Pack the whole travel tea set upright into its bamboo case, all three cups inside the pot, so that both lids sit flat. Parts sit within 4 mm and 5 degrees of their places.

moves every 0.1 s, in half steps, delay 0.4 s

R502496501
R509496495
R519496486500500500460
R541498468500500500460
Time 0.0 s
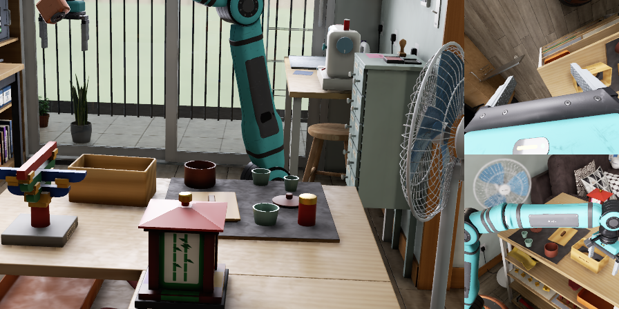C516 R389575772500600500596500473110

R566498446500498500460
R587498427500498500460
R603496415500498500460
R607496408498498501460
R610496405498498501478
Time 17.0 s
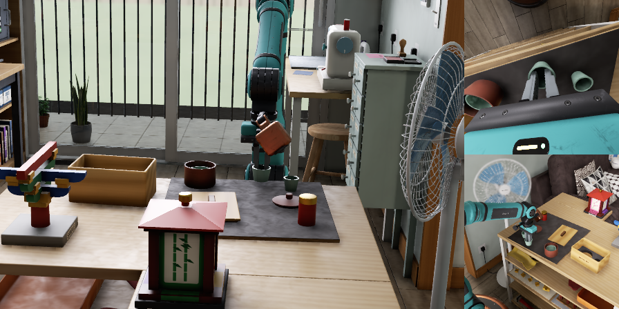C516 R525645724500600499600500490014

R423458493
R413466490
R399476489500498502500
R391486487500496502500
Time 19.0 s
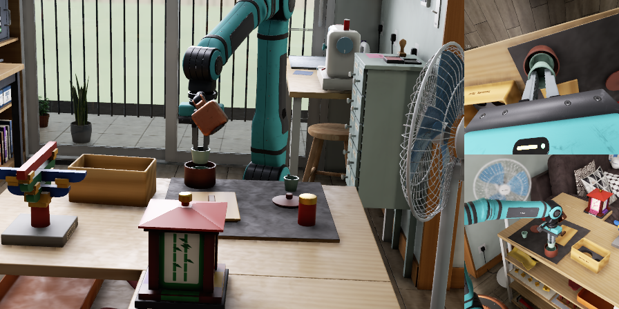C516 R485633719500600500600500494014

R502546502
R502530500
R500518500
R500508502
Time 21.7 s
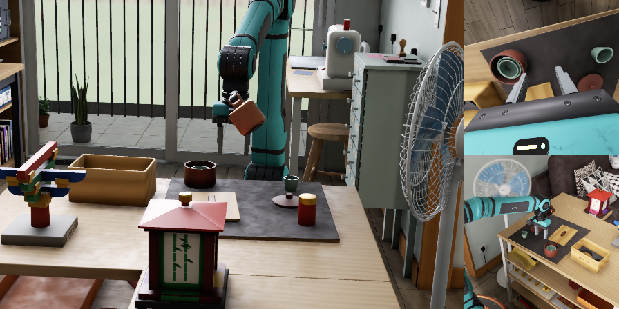C516 R509631716499600500600501498055

R596526491
R570532493
R546534495500498498500
R524528499
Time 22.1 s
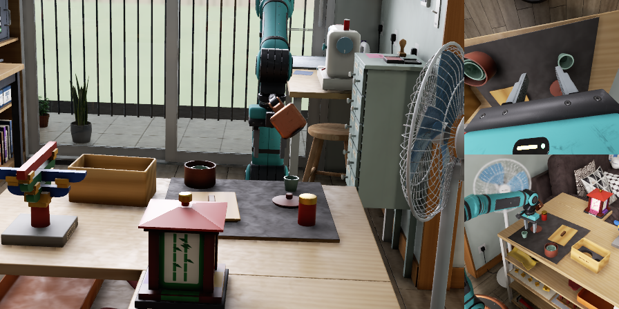C516 R531633713499600500600501502055

R510518500
R504508502
hold
R500500502
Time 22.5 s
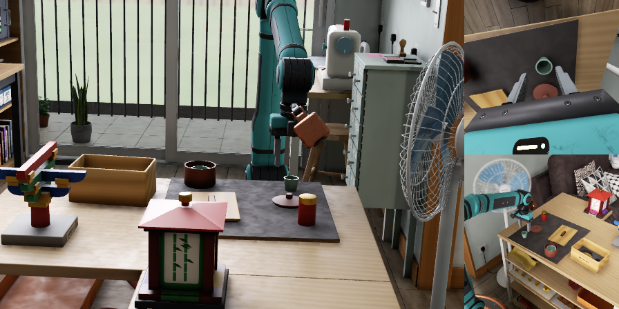C516 R543638712500600500600500504055

hold
hold
hold
hold
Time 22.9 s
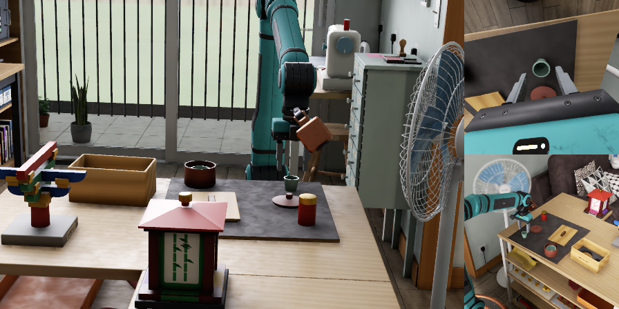C516 R544640712500600500600500504055

R498498502
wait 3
R500506502
R500516502
R500524502
R500526502
R500520502
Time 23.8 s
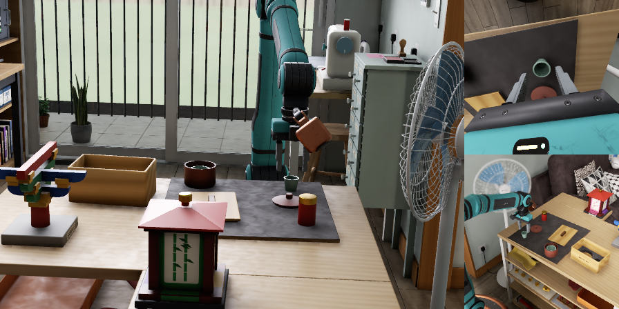C516 R543640712500600500600500504055

R500514502
hold
hold
hold
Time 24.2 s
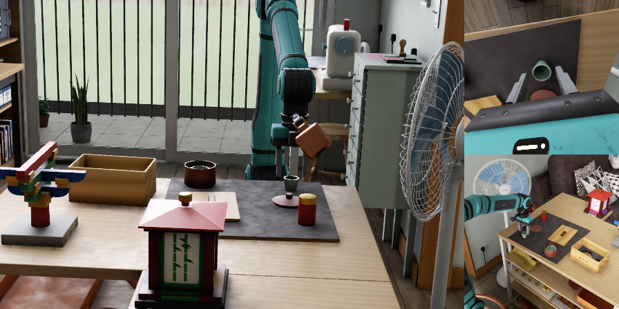C516 R544644712500600500600500504055

R500498502500500500474
hold
hold
hold
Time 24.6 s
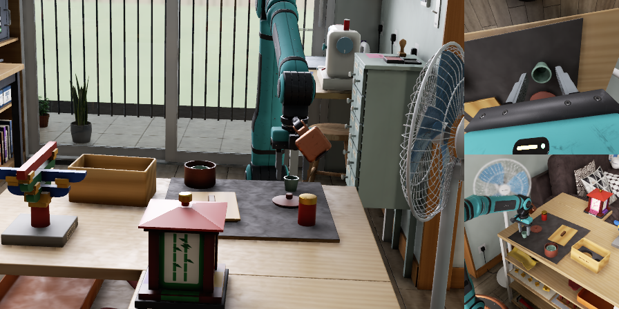C516 R544646712500600500600500504055

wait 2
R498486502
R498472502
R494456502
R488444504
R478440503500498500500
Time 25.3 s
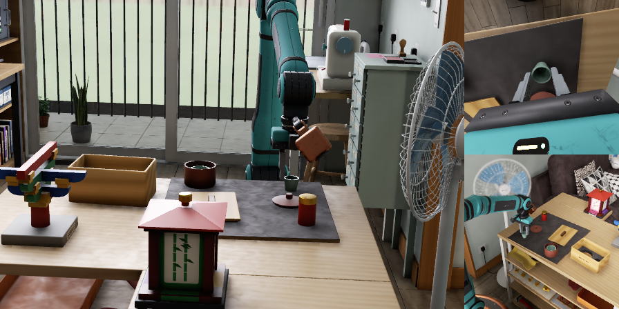C516 R544646712500600500600500504037

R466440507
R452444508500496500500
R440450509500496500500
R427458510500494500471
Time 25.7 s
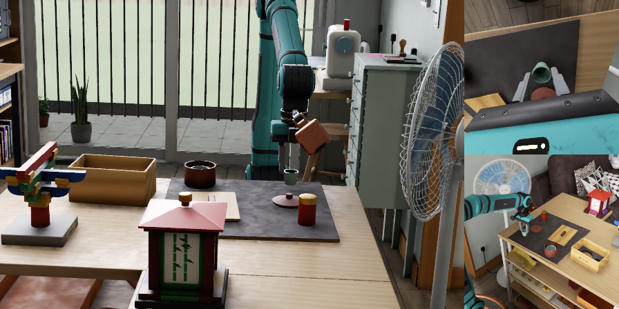C516 R543640712500600500600500504038

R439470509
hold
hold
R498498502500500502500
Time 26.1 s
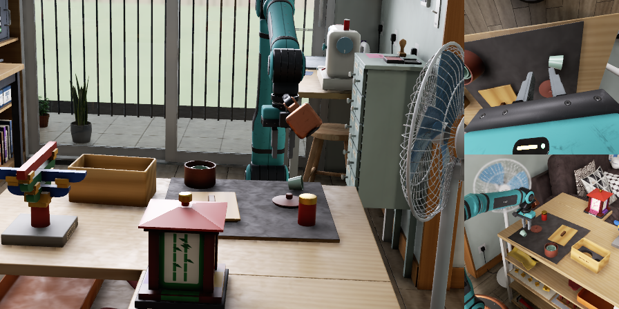C516 R537632713500600500600500505029

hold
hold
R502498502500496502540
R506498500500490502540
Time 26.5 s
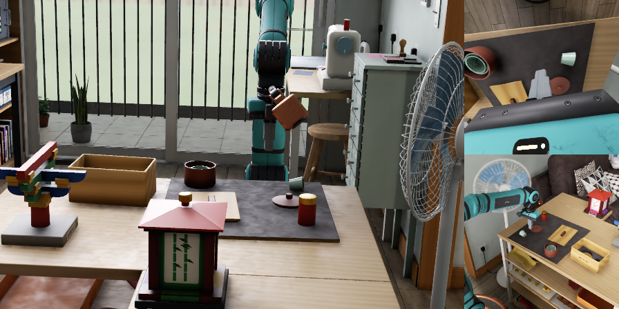C516 R528627714501600500600500508000

R512498501502480506540
R516498500503470510540
R520498498504462513521
R525496498506456515500
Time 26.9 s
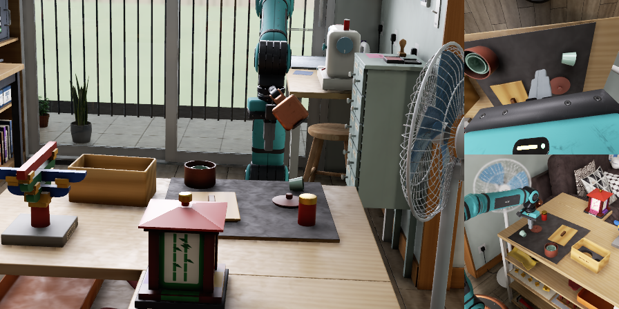C516 R528627714500600500600500508000

R525496499507454514500
R525496499508454515500
R525496500510454514500
R526498500509454514500
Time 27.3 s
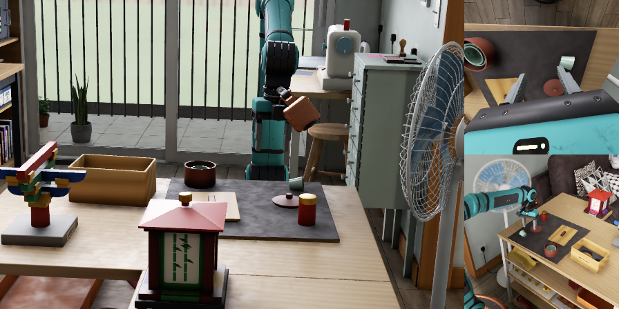C516 R530628713495600501597505523061

R525496498511456514500
R526498498513456514500
R524496498513456513500
R526498498514456514500
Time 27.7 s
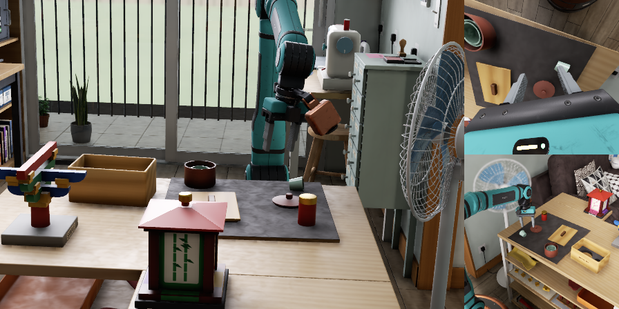C516 R534627713487599503588511545061

R523498499515456513500
R524498499516458513500
R521500500515462510500
R520500500514466508500
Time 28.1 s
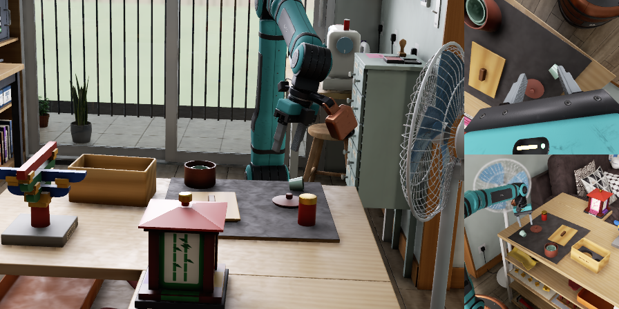C516 R539627712476597505570514570061

R517504501514470509500
R516504500514472509500
R516506500512474508500
R514506499512476506500
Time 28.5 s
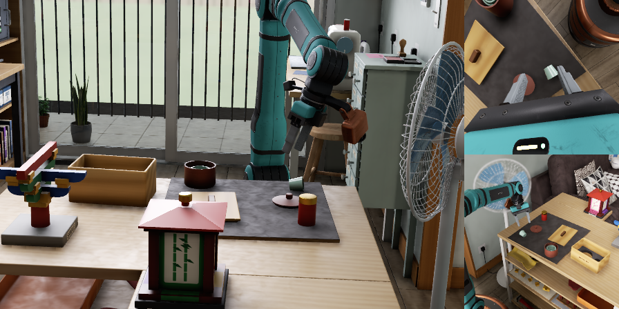C516 R543627712467594506549512586061

R513510500511480504500
R510512500511482505500
R508520502508486504500
R506528501505488504500
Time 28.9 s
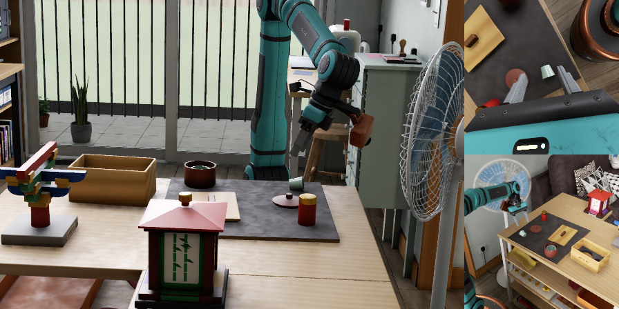C516 R546628712462592507535507594061

R504538502
R501542502
R499536503
R499524503
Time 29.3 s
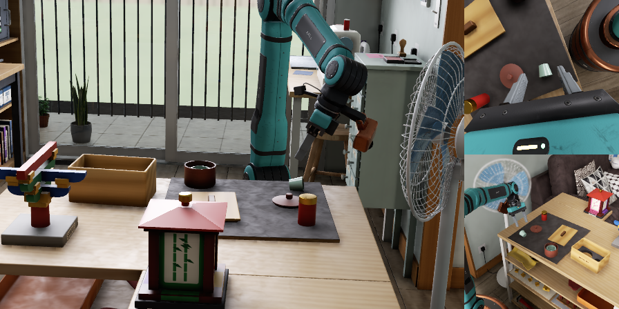C516 R548631711458590508522501598061

hold
R498502501
hold
hold
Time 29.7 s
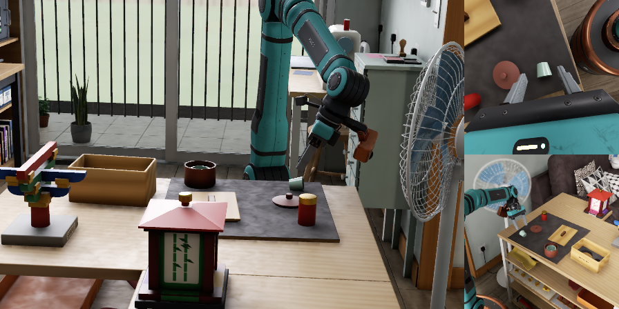C516 R549638711456590508519500598061

hold
R499508503
R500520504502500499500
R500536504
R500544504
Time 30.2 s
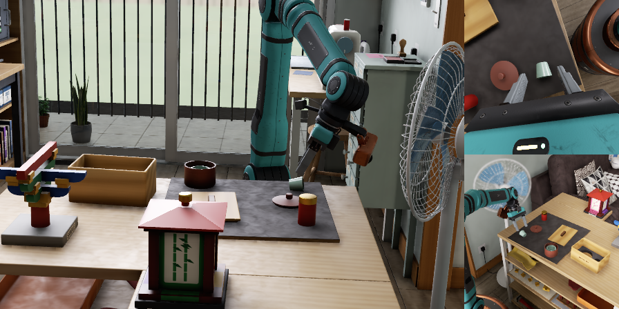C516 R549639711457590508519500598061

R499546503
R499542503
R499530503
R499520503
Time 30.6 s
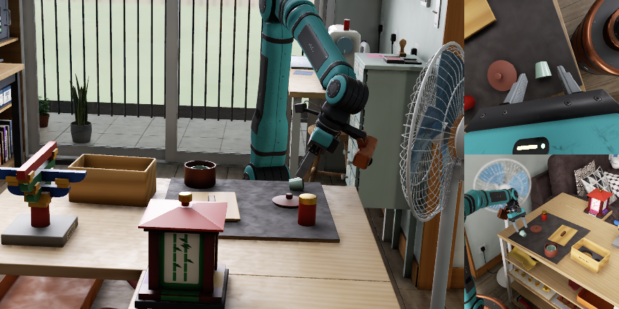C516 R549642711457590508519500598061

hold
hold
hold
R499498503500500500466
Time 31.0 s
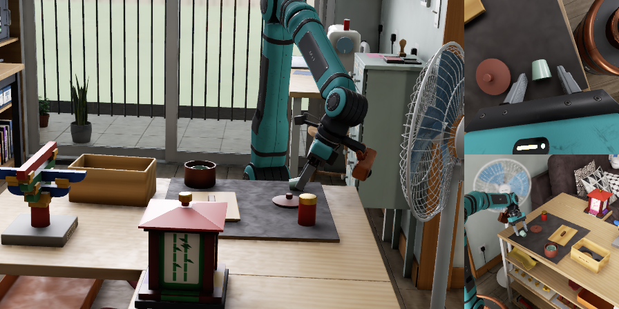C516 R549650711457590509519499598061

hold
hold
R498496501
hold
